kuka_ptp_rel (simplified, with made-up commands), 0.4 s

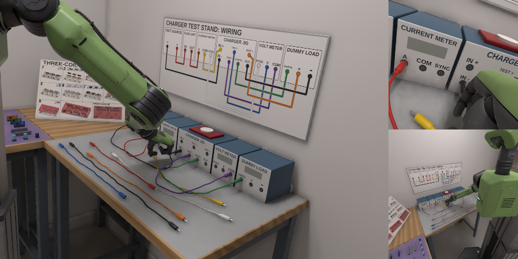R joints -25 52 98 -56 109, 364 -529 24, 29 -2 -96, 28 -96 10, 9, tips 17 30 106, 18 64 108, 6 44 74, -10 40 66. Torso joints 824. Base. Camera -841 -342 536, 92 -24 -31, -22 -97 11

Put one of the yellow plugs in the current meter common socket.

PTP_REL {A1 4.44, A2 -3.89, A3 -1.67, A4 -4.61, A5 1.86}
GRIP(5.5)
SET_thumb({thumb_x 0.0, thumb_y 0.3, thumb_z -1.2})
SET_index({index_x 0.0, index_y -0.5, index_z -0.4})
